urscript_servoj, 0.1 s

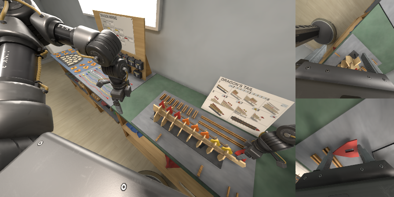R joints 74 57 -103 86 -63 -7 64, 479 -470 55, 0 0 -100, -81 59 0, 75. L joints 121 40 -113 135 -72 15 101, 401 260 323, 0 0 -100, 99 16 0, 110. Torso joints 883. Base. Camera 125 27 728, 63 23 -74, 34 -94 0
servoj([1.2986, 0.9915, -1.8054, 1.5004, -1.0954, -0.1162, 1.1239]) # right
rq_move(81) # right
servoj([2.1123, 0.7061, -1.9697, 2.3480, -1.2603, 0.2667, 1.7626]) # left
rq_move(0) # left
set_torso([0.883])
set_base([0.000, 0.000, 0.0000])

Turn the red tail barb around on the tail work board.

servoj([1.2550, 1.0292, -1.7440, 1.5054, -1.1124, -0.1340, 1.5225]) # right
rq_move(104) # right
servoj([2.1112, 0.7055, -1.9701, 2.3483, -1.2600, 0.2652, 1.7632]) # left
set_base([0.000, 0.000, -0.0001])
